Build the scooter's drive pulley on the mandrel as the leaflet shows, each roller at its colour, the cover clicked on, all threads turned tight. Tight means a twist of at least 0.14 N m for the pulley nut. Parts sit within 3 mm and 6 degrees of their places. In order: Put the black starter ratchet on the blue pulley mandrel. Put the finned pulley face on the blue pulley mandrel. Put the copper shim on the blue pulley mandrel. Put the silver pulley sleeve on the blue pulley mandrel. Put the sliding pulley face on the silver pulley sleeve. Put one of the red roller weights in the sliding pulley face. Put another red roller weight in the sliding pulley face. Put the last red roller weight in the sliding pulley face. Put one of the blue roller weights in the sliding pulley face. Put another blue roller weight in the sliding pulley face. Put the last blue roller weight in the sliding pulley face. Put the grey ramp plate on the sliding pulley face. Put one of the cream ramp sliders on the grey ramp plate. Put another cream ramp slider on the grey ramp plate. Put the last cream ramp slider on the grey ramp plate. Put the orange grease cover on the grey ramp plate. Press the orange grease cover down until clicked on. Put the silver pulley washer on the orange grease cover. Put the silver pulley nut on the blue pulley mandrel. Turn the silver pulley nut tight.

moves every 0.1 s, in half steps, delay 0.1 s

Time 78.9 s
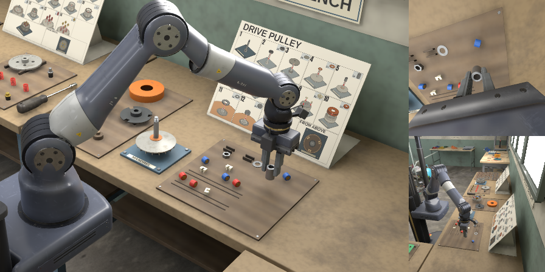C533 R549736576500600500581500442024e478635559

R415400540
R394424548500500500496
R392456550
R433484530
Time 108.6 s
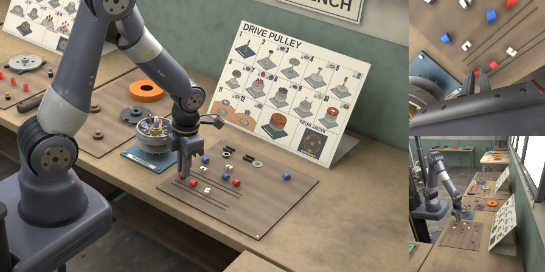C533 R495745582500600500549500413013e450618560

R490436512
R476414526500504500500
R458400544500506500500
R440400564500508500500
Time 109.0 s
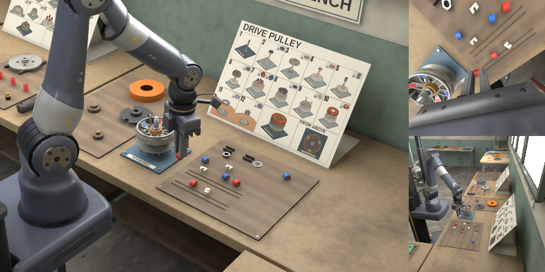C533 R490727588500600500547500412013e435613554

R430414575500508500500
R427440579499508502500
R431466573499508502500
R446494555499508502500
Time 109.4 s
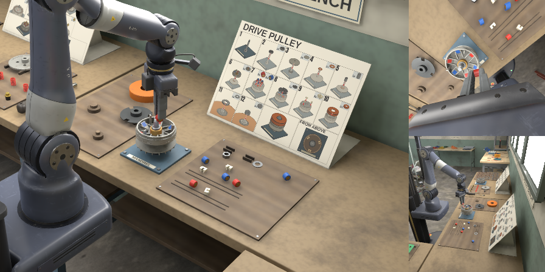C533 R475713604500600500542500409013e425611551

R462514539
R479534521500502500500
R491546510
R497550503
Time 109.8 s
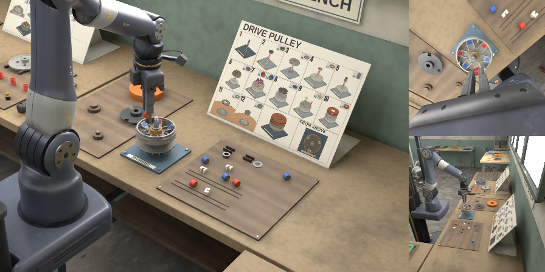C533 R470717609500600499539500408007e426611554

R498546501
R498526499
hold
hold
